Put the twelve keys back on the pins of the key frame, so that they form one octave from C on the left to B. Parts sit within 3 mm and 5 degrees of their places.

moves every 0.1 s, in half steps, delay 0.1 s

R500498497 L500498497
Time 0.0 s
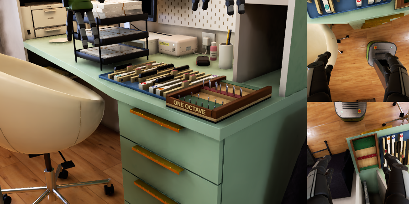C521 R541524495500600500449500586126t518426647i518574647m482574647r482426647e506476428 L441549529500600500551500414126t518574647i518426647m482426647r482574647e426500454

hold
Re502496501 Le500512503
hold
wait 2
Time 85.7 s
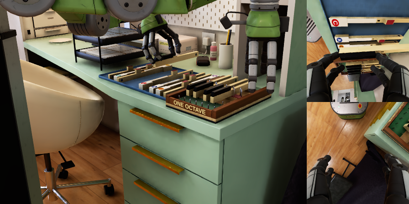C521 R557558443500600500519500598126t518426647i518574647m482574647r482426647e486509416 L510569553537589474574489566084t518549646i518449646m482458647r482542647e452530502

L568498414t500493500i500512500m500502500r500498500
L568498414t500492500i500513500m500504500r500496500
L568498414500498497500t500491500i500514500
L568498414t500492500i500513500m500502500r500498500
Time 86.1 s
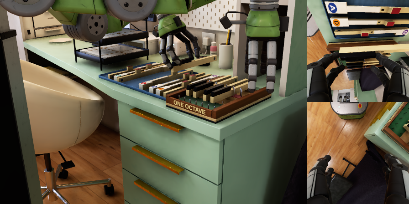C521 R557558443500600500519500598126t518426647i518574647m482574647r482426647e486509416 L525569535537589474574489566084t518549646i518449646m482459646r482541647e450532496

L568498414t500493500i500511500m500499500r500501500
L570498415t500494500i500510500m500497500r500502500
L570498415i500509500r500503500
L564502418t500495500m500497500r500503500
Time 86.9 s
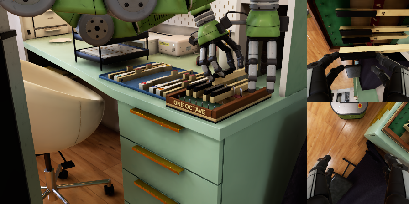C521 R557558443500600500519500598126t518426647i518574647m482574647r482426647e486509416 L552571501538589474573488567085t518549646i518449646m482457647r482543647e457534495

L504516493t500491500i500514500m500505500r500495500
L497508500m500503500
L497502500t500492500i500512500m500499500r500500499
Lt500493500i500511500r500502500
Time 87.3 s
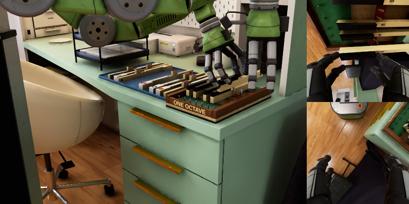C521 R557558443500600500519500598126t518426647i518574647m482574647r482426647e486509416 L555574499538589474573488567084t519549646i518449646m482461647r482539647e458535494

Lt500494500i500510500m500497500r500504500
L498500499i500509500m500497500
L500502500t500495500m500497500r500503500
L501506498i500508500
L501510498i500509500
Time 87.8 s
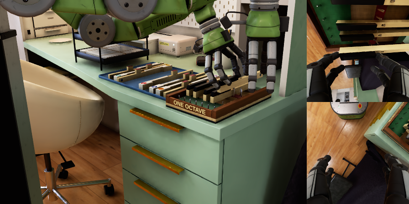C521 R557558443500600500519500598126t518426647i518574647m482574647r482426647e486509416 L555575499539588474573488567084t519549646i518449646m482458647r482542647e458535494

L498514499t500492500i500512500m500503500r500498500
L497518500t500491500i500514500m500505500r500495500
L497520497m500505500
L497520497i500513500m500502500r500498500
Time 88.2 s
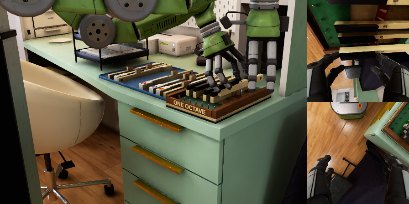C521 R557558443500600500519500598126t518426647i518574647m482574647r482426647e486509416 L555578499539588474573488567084t519549646i518449646m482459647r482541647e458536494

L498520499t500493500i500511500m500499500r500501500
L497516500i500510500m500497500r500503500
L498512499t500494500
L497510497i500509500m500497500r500503500
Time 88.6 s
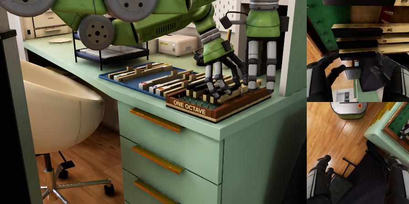C521 R557558443500600500519500598126t518426647i518574647m482574647r482426647e486509416 L555583499539588474573488567084t519549646i518449646m482460647r482540647e457537494

L497508497t500495500
L498504499m500498500r500502500
hold
Lt500493500i501510500m500501500r500499500
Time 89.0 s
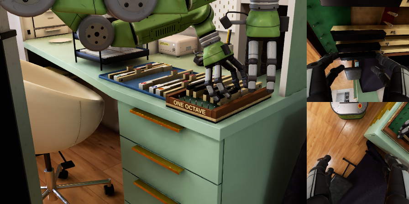C521 R557558443500600500519500598126t518426647i518574647m482574647r482426647e486509416 L555585499539588474573488567085t519549646i518449646m482457647r482543647e457538494

Lt500492500i501512500m500503500r500497500
Lt500494500i500510500
Lt500498500i500503500m500501500r500499500
Lt500501500i500499500m500497500r500503500
Lt500502500i500499500m500496500r500504500
Lt500502500i500498500m500495500r500505500
Lt500503500i500498500m500496500r500504500
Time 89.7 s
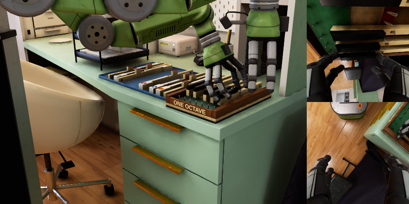C521 R557558443500600500519500598126t518426647i518574647m482574647r482426647e486509416 L555585499539588474573488567088t519551646i518447646m482456647r482544647e457538494

Lt500505500i500495500m500492500r500508500
Lt500505500i500495500m500490500r500510500
Lt500503500i500498500
Li500501501m500495500r500505500
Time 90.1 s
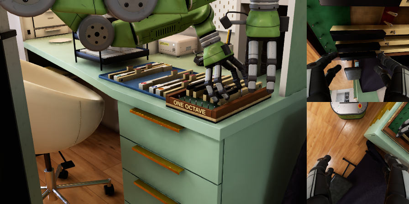C521 R557558443500600500519500598126t518426647i518574647m482574647r482426647e486509416 L555585499539588474573488567098t519556646i518443646m482447647r482553647e457538494

hold
Lt500499500
Li500501500
L497492500
L497482500
L497468500498498499500
